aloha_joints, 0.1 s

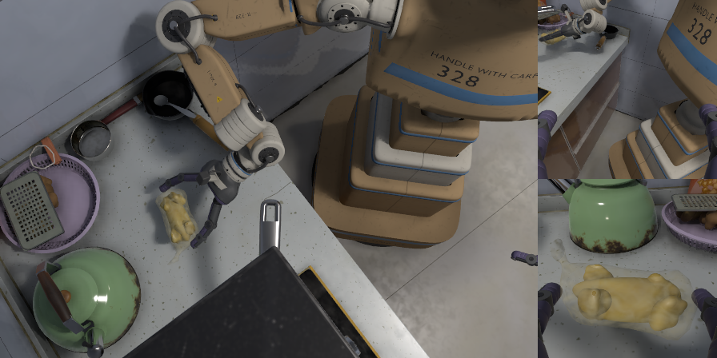R joints 16 74 -38 126 -46 -89 -120, 382 -546 77, 59 -67 -46, -77 -64 -7, 121, tips 0 -69 147, 0 69 147. L joints 89 37 -66 92 -72 52 146, 338 81 287, -41 -79 -45, -91 39 15, 126, tips 0 75 146, 0 -74 147. Torso joints 458. Camera 543 -323 1091, -25 -5 -97, -15 99 -2
[1.562, 0.652, -1.145, 1.600, -1.265, 0.907, 2.547, 1.00, 0.000, 0.075, 0.146, 0.000, -0.074, 0.147, 0.286, 1.284, -0.670, 2.195, -0.810, -1.557, -2.092, 0.96, 0.000, -0.069, 0.147, 0.000, 0.069, 0.147, 0.458]

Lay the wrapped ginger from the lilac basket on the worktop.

[1.561, 0.652, -1.145, 1.600, -1.264, 0.907, 2.548, 1.00, 0.000, 0.075, 0.146, 0.000, -0.074, 0.147, 0.453, 1.204, -0.869, 2.131, -0.984, -1.609, -1.897, 0.85, 0.000, -0.055, 0.150, 0.000, 0.047, 0.151, 0.458]
